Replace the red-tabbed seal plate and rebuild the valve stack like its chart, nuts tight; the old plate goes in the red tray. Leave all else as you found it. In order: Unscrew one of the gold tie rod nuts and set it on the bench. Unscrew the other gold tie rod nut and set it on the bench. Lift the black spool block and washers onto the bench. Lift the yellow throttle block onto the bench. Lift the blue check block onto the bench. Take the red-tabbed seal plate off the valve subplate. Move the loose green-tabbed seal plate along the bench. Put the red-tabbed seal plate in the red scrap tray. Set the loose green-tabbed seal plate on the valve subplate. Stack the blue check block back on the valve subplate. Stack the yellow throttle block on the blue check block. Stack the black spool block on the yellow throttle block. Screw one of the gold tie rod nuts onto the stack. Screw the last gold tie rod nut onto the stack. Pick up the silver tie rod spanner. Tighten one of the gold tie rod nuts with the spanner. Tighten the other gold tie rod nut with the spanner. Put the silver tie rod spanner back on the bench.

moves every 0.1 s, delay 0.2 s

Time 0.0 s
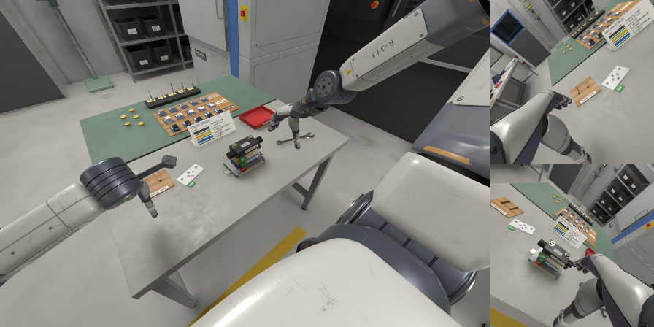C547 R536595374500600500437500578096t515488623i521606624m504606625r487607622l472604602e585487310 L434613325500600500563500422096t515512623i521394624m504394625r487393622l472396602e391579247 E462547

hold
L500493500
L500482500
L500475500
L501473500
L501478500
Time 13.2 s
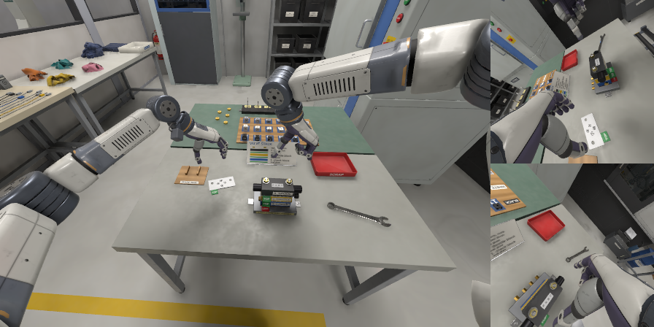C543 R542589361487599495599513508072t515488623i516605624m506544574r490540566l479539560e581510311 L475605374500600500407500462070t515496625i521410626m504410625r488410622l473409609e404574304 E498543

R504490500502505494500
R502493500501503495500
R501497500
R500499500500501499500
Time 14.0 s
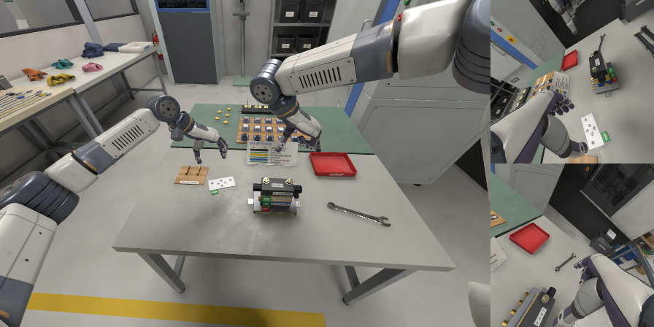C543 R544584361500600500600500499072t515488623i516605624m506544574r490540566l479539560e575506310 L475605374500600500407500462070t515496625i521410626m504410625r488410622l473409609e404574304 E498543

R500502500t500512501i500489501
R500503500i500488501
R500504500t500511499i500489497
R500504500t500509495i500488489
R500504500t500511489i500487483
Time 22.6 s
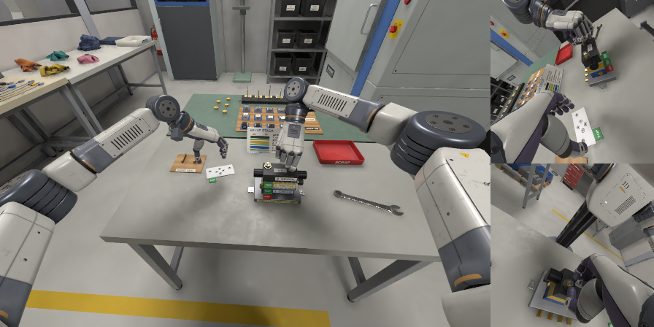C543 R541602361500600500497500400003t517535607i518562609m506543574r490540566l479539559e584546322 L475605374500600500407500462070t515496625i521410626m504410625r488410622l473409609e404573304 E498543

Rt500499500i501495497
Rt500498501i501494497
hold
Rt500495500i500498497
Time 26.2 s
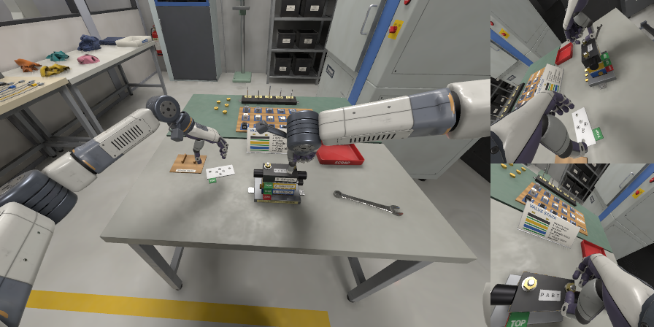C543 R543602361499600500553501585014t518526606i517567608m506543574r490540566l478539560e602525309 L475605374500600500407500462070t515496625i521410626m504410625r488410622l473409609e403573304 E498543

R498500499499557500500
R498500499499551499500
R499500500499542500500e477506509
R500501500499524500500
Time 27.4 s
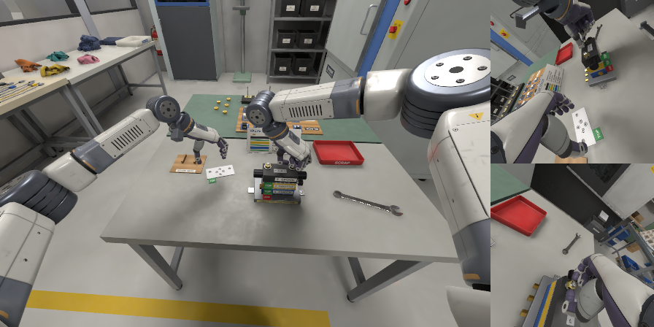C543 R542602360500600500597500477008t518530606i518563608m506543574r490540566l478539560e578528320 L475606374500600500407500462070t515496625i521410626m504410625r488410622l473409609e403573304 E498543

Rt500502500i500500499
Ri500499499
Rt501503498i501494498m500500499r500500499l500500499
Rt501509495i502487494m500500497r500500497l500500497
Rt502516491i504481489l501500497
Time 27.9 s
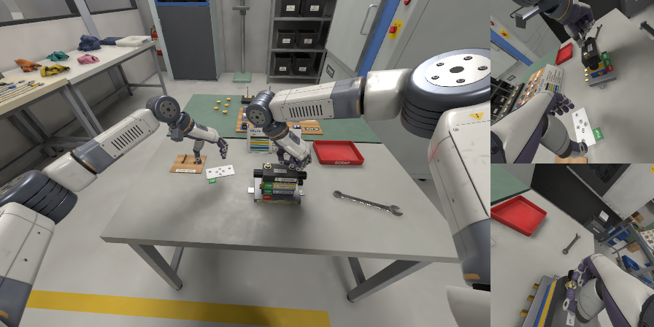C543 R542602360500600500597500477005t518533606i518563608m506543574r490540566l478539560e578528320 L475606374500600500407500462070t515496625i521410626m504410625r488410622l473409609e403573304 E498543

Rt502513493m500500497r500500497
Rt501511495i503483491m500500497r500500497l501501498
R498500501500497500500t501510495i503485491m500500497l501501498
R499500501500483500500t500508496i502486492m500500497r500500497l500500498
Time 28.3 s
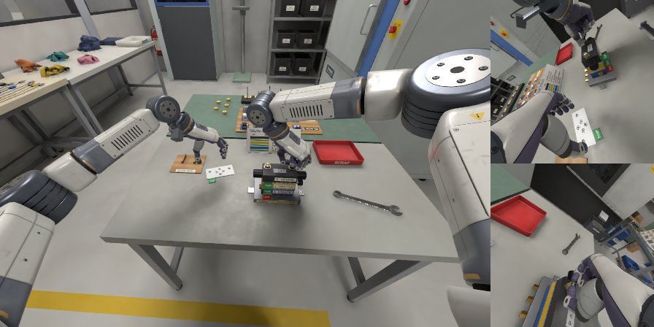C543 R542602360500600500597500477000t518537604i518561608m506543571r490540563l479539557e578528320 L474606374500600500407500462070t515496625i521410626m504410625r488410622l473409609e403573304 E498543

R499501501500467500500t499497502i498499500m500500505r500500502l500500502e511489493
R499500500500454500500t499496502
R499500499500446500500i500499500m500500503r500500503l500500502e529486485
R500500500500442500500t499496502m500501502r500500502l500500502
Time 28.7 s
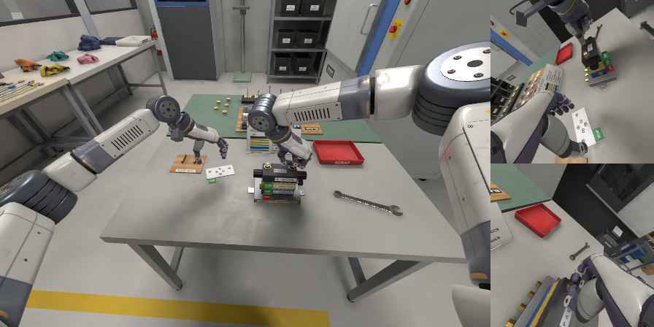C543 R543602360500600500598500518001t518536605i518561608m506543572r490540563l479540557e583524317 L475606374500600500407500462070t515496625i521410626m504410625r488410622l473409609e403573304 E498543

R500500501500441500500r500500502e542493479
R500500501500442501500i500497498r500500502
R501501500500443501500e549505473
R501501500500444500500t499499501i500499500r500500501l500499501e551519473
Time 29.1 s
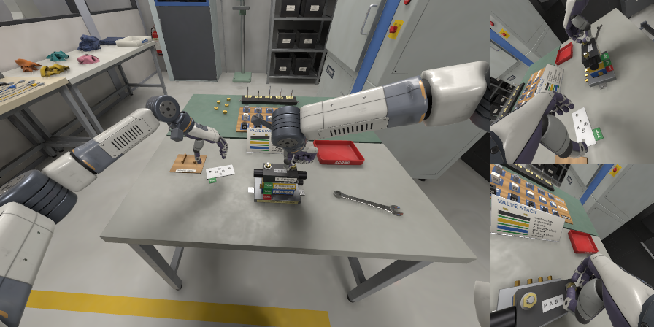C543 R542602361500600499551501586004t518533607i518560608m506544574r490540565l478540559e600521309 L475605374500600500407500462070t515496625i521410626m504410625r488410622l473409609e404573304 E498543

R501501501500445500500i500500501
R501501502500451501500t500500501
R501501502501458501500t500500501l501500500
R501501501501462501500
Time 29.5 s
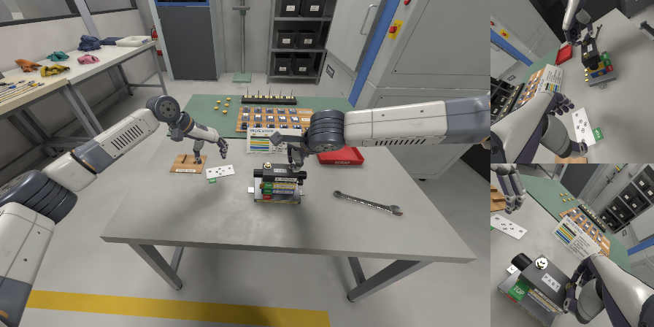C543 R542602361501600499484501599004t517533607i518559608m506544574r490540566l478539559e615527301 L475605374500600500407500462070t515496625i521410626m504410625r488410622l473409609e403573304 E498543

R501501502500464501500t500501500
R500501503499466501500e509520498
R500501502499467501500e507533503
R500501502500464501500e505543506
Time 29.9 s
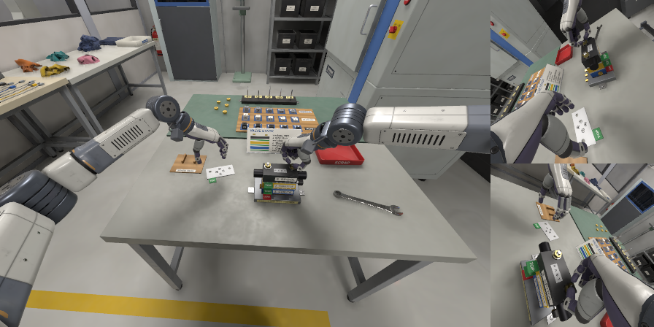C543 R542602361500600500434500575004t518533607i518560608m506544574r490540566l479539559e622531296 L475605374500600500407500462070t515496625i521410626m504410625r488410622l473409609e403573304 E498543

R500501502500460501500t499502499e498546511
R500502502499456501500
R499502501498451500500
R498500500499446500500
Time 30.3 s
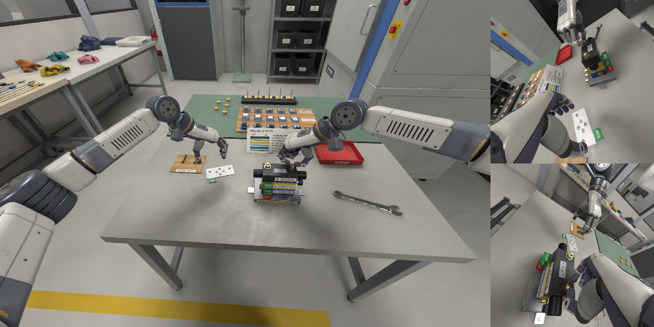C543 R542602362500600501402500522003t517534606i518560608m506544574r490540566l479539559e622550300 L474605374500600500407500462070t515496625i521410626m504410625r488410622l473409609e403573304 E498543

R497500499499443500500e460509534
R498500499499441500500
R498500499499441500500e451500531
R499500498499442500500t501499500i500500499
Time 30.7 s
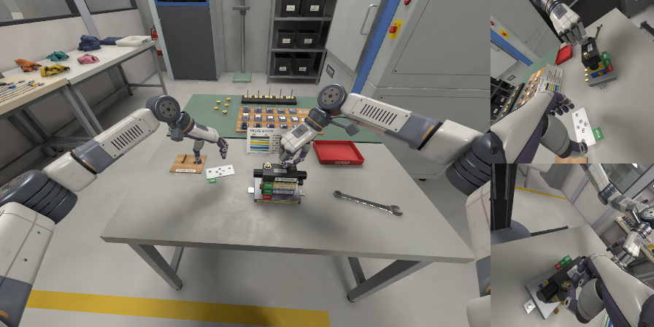C543 R542602362500600501417501445002t517535606i518560609m506544574r490540566l479539559e607554313 L475605374500600500407500462070t515496625i521410626m504410625r488410622l473409609e403573304 E498543

R500500498499443499500e452489521
R500500499499443499500e455474516
R500499500499447499500i500498499e463470509
R501499500500456500500t500496501i500502499e474477506
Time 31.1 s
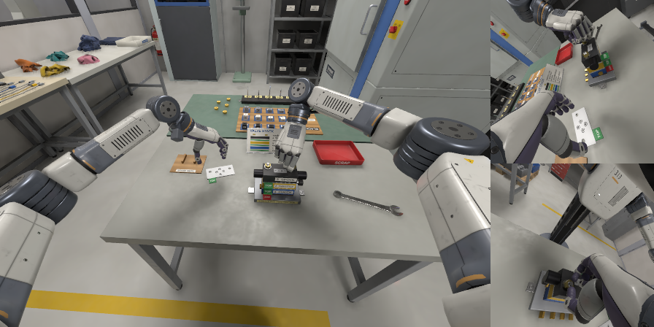C543 R541602361499600500476500403003t518534606i518561608m506544574r490540566l479539559e592553320 L475606374500600500407500462070t515496625i521410626m504410625r488410622l473409609e403573304 E498543

R501500500500472500500t499492502i499505498
Rt499493501i499506497
R501500500500499499500i499505499
R500500500500503499500t500499499i500501501
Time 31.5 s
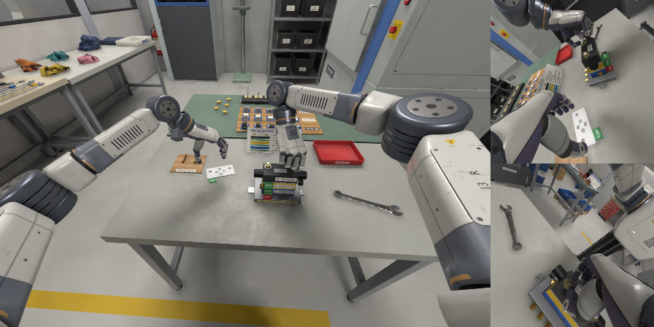C543 R541602361499600500529500404013t517528608i517567607m506544574r490540566l479539559e581543323 L475605374500600500407500462070t515496625i521410626m504410625r488410622l473409609e403573304 E498543

R500500500500514500500
R500500501500528500500
R501500501500542500500e521502494
R500501501500552500500
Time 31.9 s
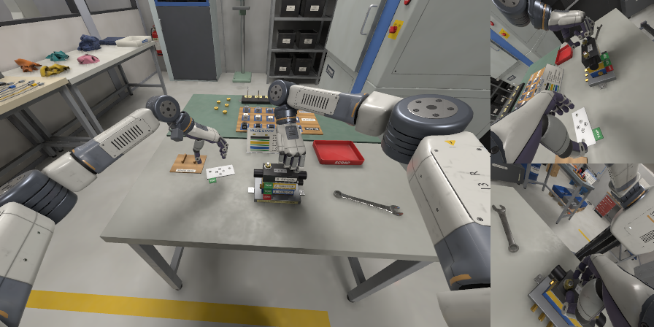C543 R542602361500600500515500401014t517527607i517568608m506544574r490540566l479539559e582544323 L475605374500600500407500462070t515496625i521410626m504410625r488410622l473409609e404573304 E498543

R500500501500557500500e542502484
R501500501500558501500e547500480
R501500500500558501500
R501500500500558501500e549493469
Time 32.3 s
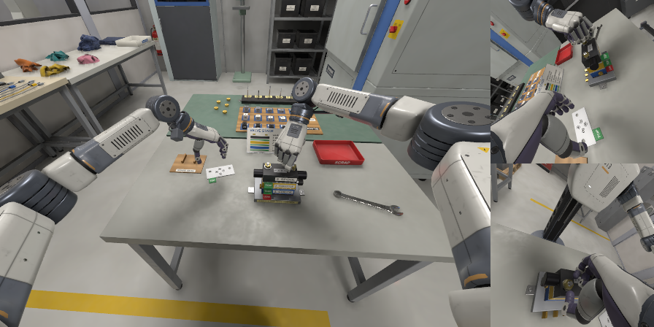C543 R541602361501600500436500424014t517527607i517568608m506544574r490540566l479539559e598545317 L475605374500600500407500462070t515496625i521410626m504410625r488410622l473409609e403573304 E498543

R501499500501559501500
R501499500501558500500e539484466
R501499499501553501500
R500500499501546501500e517476477
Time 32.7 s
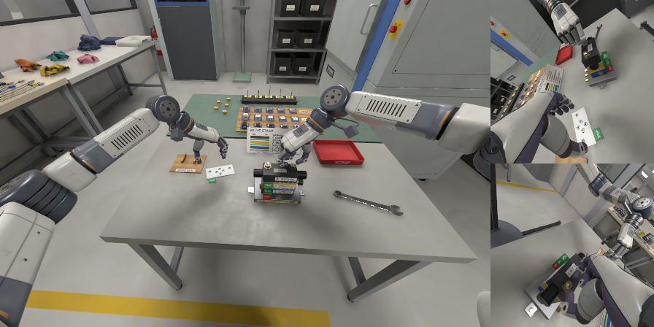C543 R542602362501600499400501498014t517527607i517568608m506544574r490540566l479539559e616541304 L475605374500600500407500462070t515496625i521410626m504410625r488410622l473409609e403573304 E498543

R500500500500541501500
R500499500500536500500
R500500499500532500500e492465493
R500500499500529500500e490470496
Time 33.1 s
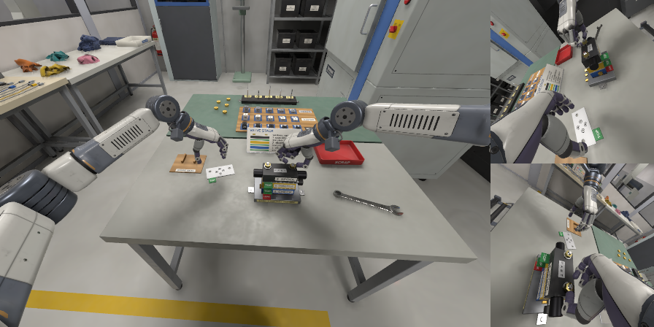C543 R542602362500600500414500551014t517527607i517568608m506544574r490540566l479539559e621533298 L475605374500600500407500462070t515496625i521410626m504410625r488410622l473409609e403573304 E498543

R500500499500529500500e494486499
R501501499500532500500e500504502
R501500500500535500500e503517506
R501499501500536500500e500523511
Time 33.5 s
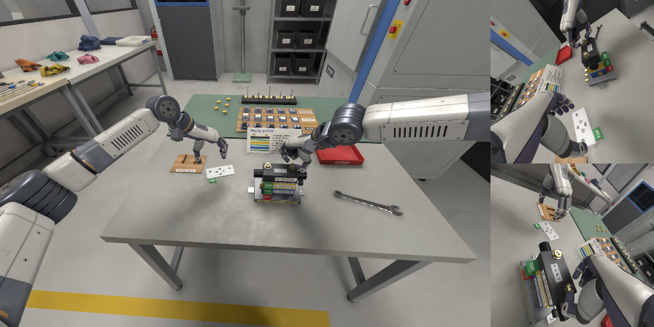C543 R543602361500600499448501586014t517527607i517568608m506544574r490540566l479539559e618523296 L475605374500600500407500462070t515496625i521410626m504410625r488410622l473409609e404573304 E498543

R500500501500541500500
R500500500500549500500
R499500499500555499500
R499500499500557499500
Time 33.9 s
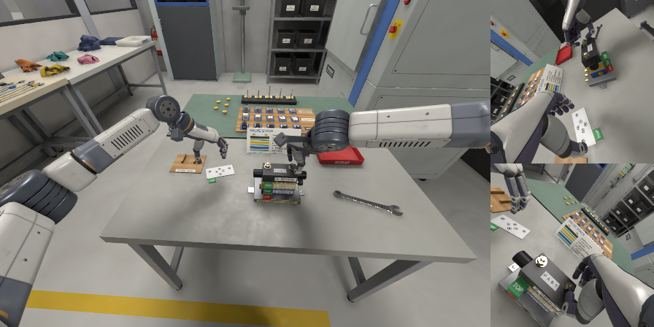C543 R543602361499600499496501600014t517527607i517568608m506544574r490540566l479539559e617529300 L474605374500600500407500462070t515496625i521410626m504410625r488410622l473409609e403573304 E498543

R499501499500558499500e451495529
R499501499500558499500e449494525
R499500499499559499500e452497521
R498500499499558500500t500501500i500499500
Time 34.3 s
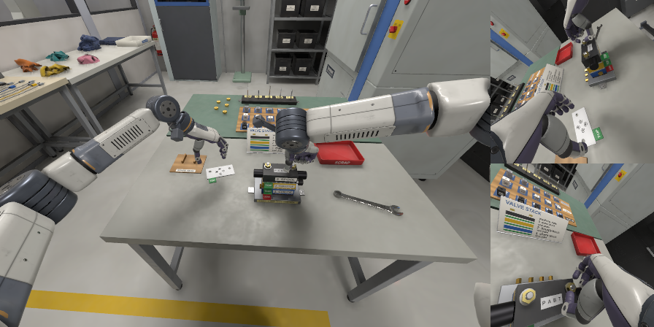C543 R543602361499600501578500562014t517527607i517568608m506544574r490540566l479539559e595526314 L475605374500600500407500462070t515496625i521410626m504410625r488410622l473409609e403573304 E498543

R498500499499554500500t500505500i500495500e466507514
R499501500499547500500e470500509
R499500500500531500500i500495500
R499499500500514500500i500498500
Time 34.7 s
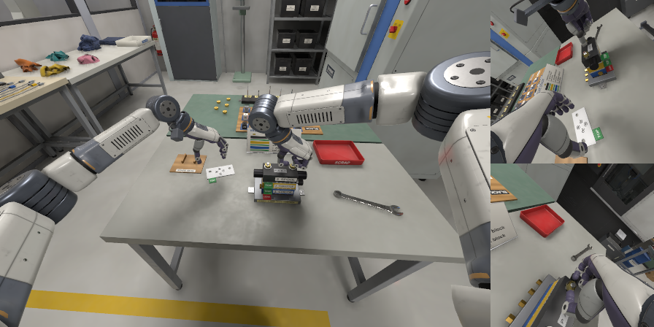C543 R542602360500600500599500490009t517530607i518564608m506544574r490540566l479539559e581528319 L475605374500600500407500462070t515496625i521410626m504410625r488410622l473409609e403573304 E498543

Rt500501500i500499500
Rt500497500i500498499
Rt501503497i502492496m500500499r500500499l500500499
Rt501511494i503485492m500500497r500500497l500500497
Rt502518490i504479487
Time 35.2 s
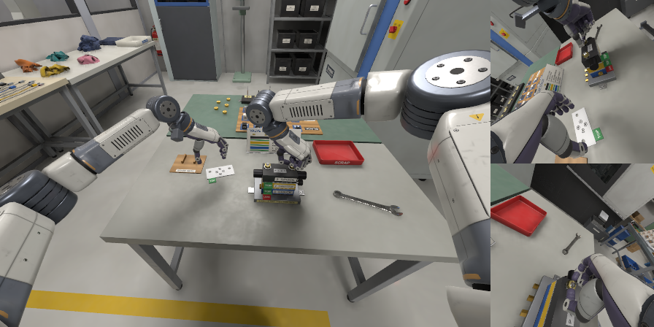C543 R542602360500600500597500477008t517531607i517564609m506544574r490540566l479539559e579528320 L475606374500600500407500462070t515496625i521410626m504410625r488410622l473409609e403573304 E498543

Rt502514493i504481488m500500497r500500497
R498499501500495500500m500500497r500500497l501501498
R498500501500480500500t502511495i503482490m500500497l501501498
R499500500500464500500t502510496i503484491m500500497r500500497l501501498e513488492
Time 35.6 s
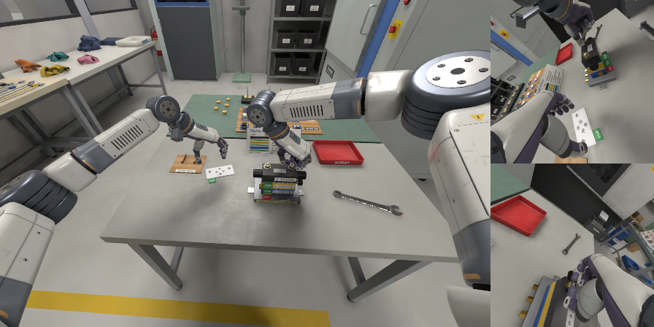C543 R542602360500600500597500478001t517537604i518562608m506544571r490540563l479539556e579528320 L474606374500600500407500462070t515496625i521410626m504410625r488410622l473409609e403573304 E498543

R499500500500452500500t501507497i503485492m500500497r500500497l500500498
R500500500500445500500t499497503i500498499m500500506r500500502l499499502
R500501500500441500500t499496503i499499499m500500506l500499503e538490481
R500500500500441500500i500499499m500500506
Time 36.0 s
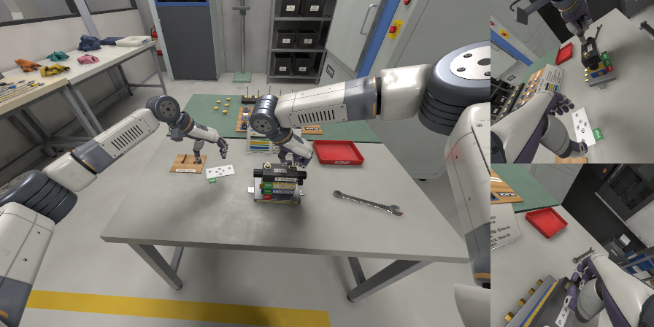C543 R543602361500600500595500532001t518537604i519561609m506544567r490540559l479540554e588523315 L475605374500600500407500462070t515496625i521410626m504410625r488410622l473409609e403573304 E498543

R500500500500441500500t499497502i500499499r500500502e547499475
R500501501500442501500r500500502l500500502
R501501501500443501500t500498501r500500502e547510471
R501501500500446500500r500500502l500500502
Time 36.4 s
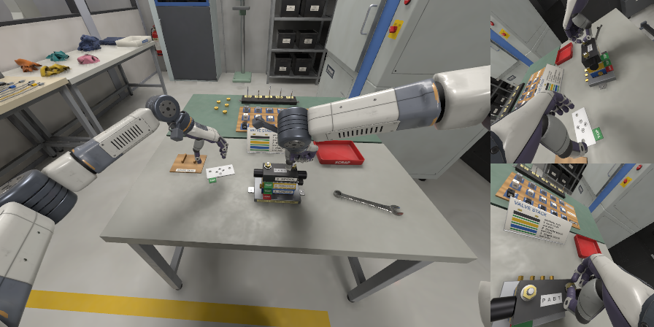C543 R542602361500600499539501592003t517534607i518560608m507544574r490540563l479539557e607523306 L475605374500600500407500462070t515496625i521410626m504410625r488410622l473409609e404573304 E498543

R501501500501453500500r500500502e528510479
R500501501501459501500t500499500
R501501501500463501500
R501501502500465501500t499500500
